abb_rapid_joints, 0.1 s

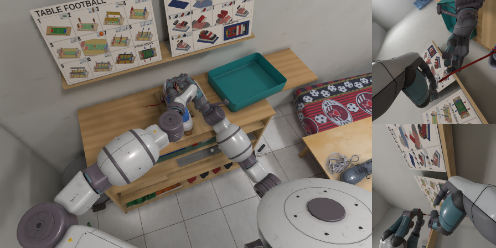R joints 63 4 -18 92 139 -27 7, 821 44 1080, -12 68 72, 99 5 13, 6, tips 24 39 133, 26 77 135, 9 54 93. L joints 130 53 -90 124 7 -40 -3, 813 68 1143, 100 9 0, -9 100 1, 0, tips 25 -50 134, 29 -65 136, 9 -56 79. Torso joints 316. Base. Camera 176 271 1826, 51 -20 -84, -37 -93 0
T_ROB_R: MoveAbsJ [62.9,3.7,-17.8,92.1,138.7,-26.7,6.7], vmax, fine, tool0;
T_ROB_R: g_MoveTo 6.4;
T_ROB_R: Set_thumb [24.1,39.0,133.2];
T_ROB_R: Set_index [26.4,77.3,135.4];
T_ROB_R: Set_middle [8.9,54.3,93.0];
T_ROB_L: MoveAbsJ [130.0,52.7,-90.4,124.4,6.9,-40.0,-2.7], vmax, fine, tool0;
T_ROB_L: g_MoveTo 0.0;
T_ROB_L: Set_thumb [24.7,-49.6,133.8];
T_ROB_L: Set_index [28.5,-64.6,135.7];
T_ROB_L: Set_middle [9.0,-55.9,78.7];
Set_torso [315.6];
Set_base [0.0,0.0,0.0];

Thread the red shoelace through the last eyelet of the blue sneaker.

T_ROB_R: MoveAbsJ [63.0,3.6,-18.0,92.2,138.6,-26.4,6.7], vmax, fine, tool0;
T_ROB_R: g_MoveTo 6.5;
T_ROB_R: Set_thumb [24.1,39.4,133.3];
T_ROB_R: Set_index [25.9,77.1,135.3];
T_ROB_R: Set_middle [8.9,54.3,93.1];
T_ROB_L: MoveAbsJ [129.9,52.9,-90.4,124.4,6.9,-39.8,-2.7], vmax, fine, tool0;
T_ROB_L: Set_thumb [25.5,-59.1,128.8];
T_ROB_L: Set_index [29.0,-56.4,131.0];
T_ROB_L: Set_middle [9.0,-55.7,78.8];
Set_base [0.2,0.0,0.0];
